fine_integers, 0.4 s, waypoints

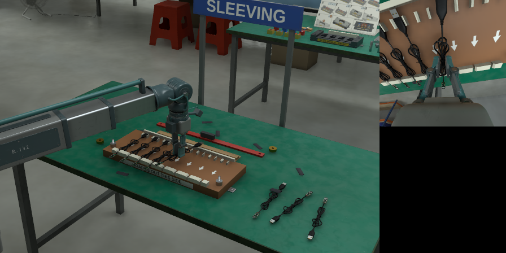R 749 121 76, 0 0 -100, 38 -92 0, 13. Base. Camera 186 -1218 903, 37 81 -45, 91 -41 1
74862,12133,7629,30781,6095,13,1264,0,0,0

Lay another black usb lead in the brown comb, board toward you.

73247,13139,4905,30026,9128,25,0,-3,3,0
